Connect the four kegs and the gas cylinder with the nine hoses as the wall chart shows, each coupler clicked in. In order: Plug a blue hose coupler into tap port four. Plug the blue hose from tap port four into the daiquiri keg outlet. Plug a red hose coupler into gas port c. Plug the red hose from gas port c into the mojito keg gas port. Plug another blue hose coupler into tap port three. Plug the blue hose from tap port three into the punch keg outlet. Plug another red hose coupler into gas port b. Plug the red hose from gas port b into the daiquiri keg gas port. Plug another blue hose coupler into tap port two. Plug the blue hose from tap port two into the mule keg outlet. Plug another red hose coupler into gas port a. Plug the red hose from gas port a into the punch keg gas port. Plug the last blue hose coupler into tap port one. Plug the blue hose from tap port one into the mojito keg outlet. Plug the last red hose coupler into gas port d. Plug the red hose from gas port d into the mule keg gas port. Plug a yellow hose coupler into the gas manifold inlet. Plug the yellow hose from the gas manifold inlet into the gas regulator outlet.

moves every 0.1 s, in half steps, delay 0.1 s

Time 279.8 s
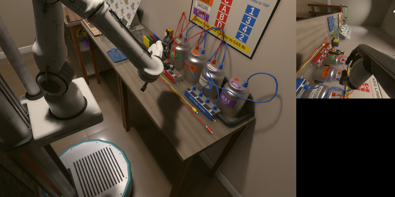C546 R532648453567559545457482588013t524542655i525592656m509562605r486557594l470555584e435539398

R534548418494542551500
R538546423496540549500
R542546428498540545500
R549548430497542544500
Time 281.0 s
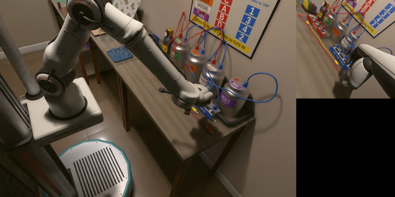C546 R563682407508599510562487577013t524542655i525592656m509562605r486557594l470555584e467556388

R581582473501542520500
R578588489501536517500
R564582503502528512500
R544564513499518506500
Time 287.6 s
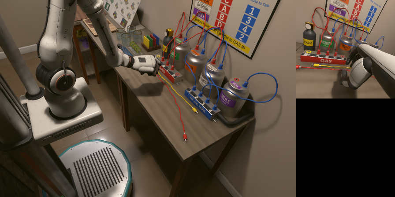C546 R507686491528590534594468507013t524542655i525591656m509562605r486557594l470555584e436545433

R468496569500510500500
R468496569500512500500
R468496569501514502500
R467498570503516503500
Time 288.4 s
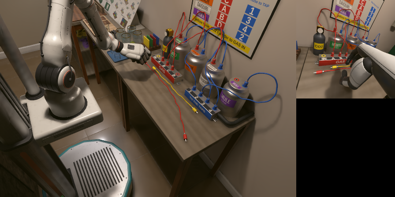C546 R494686523532590530595472484013t524542655i525591656m509562605r486557594l470555584e426554452

R483526581508526517500
R491536584508528519500
R506552577508530522500
R520566566509532524500
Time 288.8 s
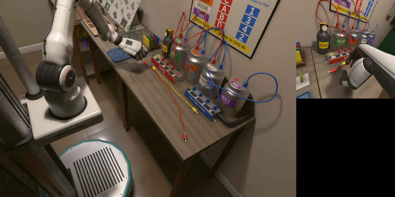C546 R491693541527592529592485463013t524542655i525591656m509562605r486557594l470555584e427566465

R530568547508530522500
R530554527505522516500
R519530511505512509500
hold
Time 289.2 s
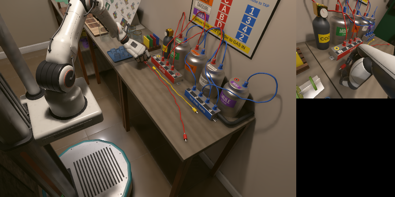C546 R496707550519594527583499445013t524542655i525591656m509562605r486557594l470555584e433580474

hold
hold
hold
hold
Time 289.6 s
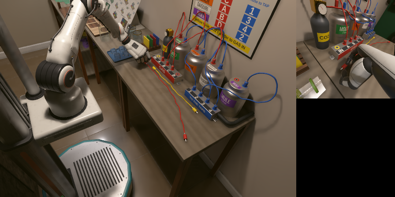C546 R497707550519594528583500445013t524542655i525591656m509562605r486557594l470555584e433579473

R502496496
R503496495
hold
hold
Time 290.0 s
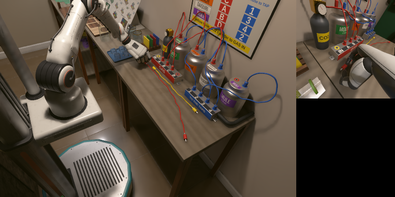C546 R497707550519594528583500445013t524542655i525591656m509562605r486557594l470555584e433579473

hold
R507506515
R514516533500502500500
R515524532
R511524520
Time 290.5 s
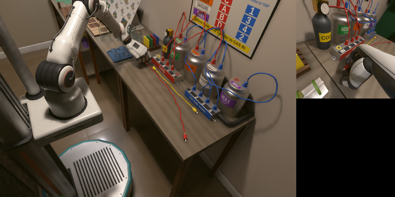C546 R499710555519594528583500444013t524542655i525591656m509562605r486557594l470555584e435585476

R504518505502500499500
R497512497502498499500
R494504492502486499500
R492500486502472499500
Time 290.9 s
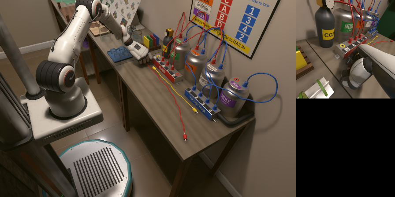C546 R500714556519594528584499445013t524542655i525591656m509562605r486557594l470555584e435587477

R490496485502466499500
R490496485500464500500
R490498485501464502500
R492498483501466502500
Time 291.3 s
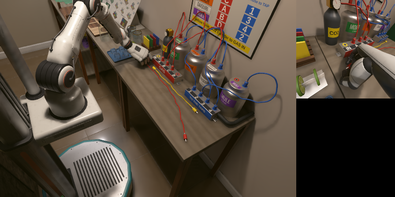C546 R498714554512594532595499469013t524542655i525591656m509562605r486557594l470555584e436579472

R495498484500466500500
R493496485502464499500
R495496484503464500500
R495496484501466502500
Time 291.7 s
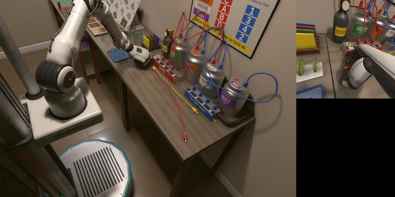C546 R496714551503594534600499495013t524542655i525591656m509562605r486557594l470555584e439573467

R496498483500466500500
R497498484500464500500
R497498484501468502500
R499496486501468502500
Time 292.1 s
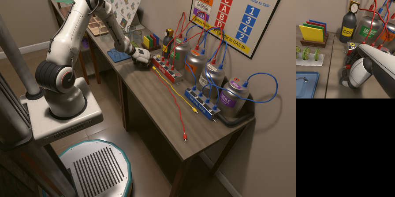C546 R494714548494594533598499521013t524542655i525591656m509562605r486557594l470555584e443570463

R499496486503472500500
R500496487503474500500
R500496487501474502500
R503496487501474502500
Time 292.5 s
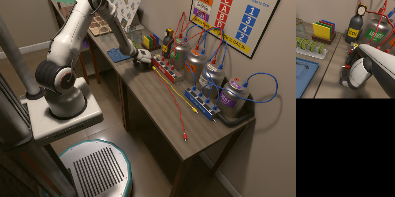C546 R493714546487594531591499542013t524542655i525591656m509562605r486557594l470555584e447569459

R502496490501474502500
R502496490501476502500
R505496491501476502500
R507496492503476500500
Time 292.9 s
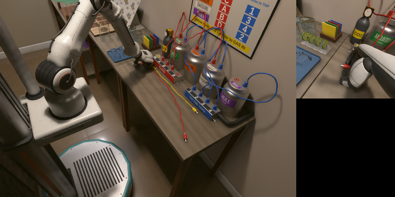C546 R493714543481594527581499558013t524542655i525591656m509562605r486557594l470555584e451568457

R507500492503480500500
R503504495501488502500
R500504497
hold
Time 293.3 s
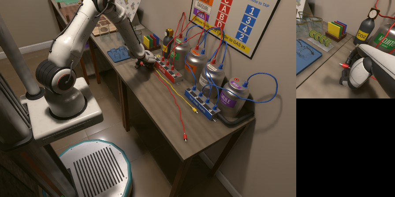C546 R494715542478594525574499568013t525542655i525591656m509562605r486557594l470555584e454570456

hold
R500502497t500504500i501496500
R503502495i501495500
hold
R500502497t499502500i500496500
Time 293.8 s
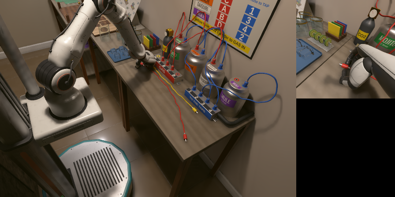C546 R495715542478594525574500568007t525546654i526587656m509562605r486557594l470555584e454570455

Rt499502500i500496500
Ri500496500
R499496498t499503501i500496501
R499490498t499501499i500498499
